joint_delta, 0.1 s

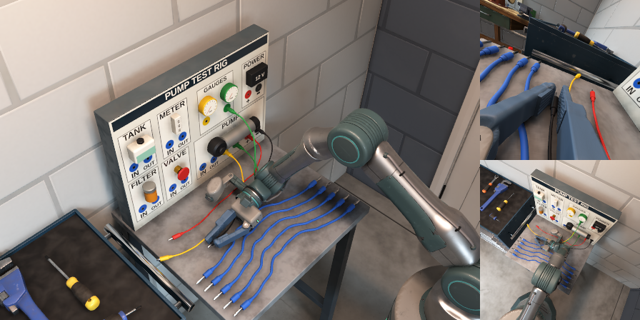R joints -7 54 94 85 73 27, 600 310 898, -4 96 -29, 99 8 10, 10. Torso joints 134. Base. Camera -77 804 2057, 53 -47 -71, -67 -75 0

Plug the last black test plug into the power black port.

R500489504495495509490 B500500500
